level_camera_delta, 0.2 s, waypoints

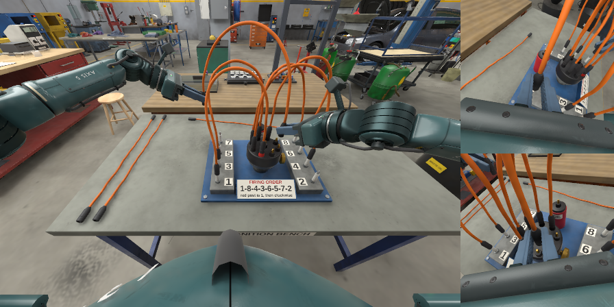R 152 246 365, -51 51 70, 81 1 58, 15. L -97 214 509, 83 51 22, 26 -1 -97, 15. Base. Head 0 43. Camera 463, 0 68 73, 100 0 0

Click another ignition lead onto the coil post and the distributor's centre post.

R493503510501501500485 L555506513501499500485 B500500500 E500500
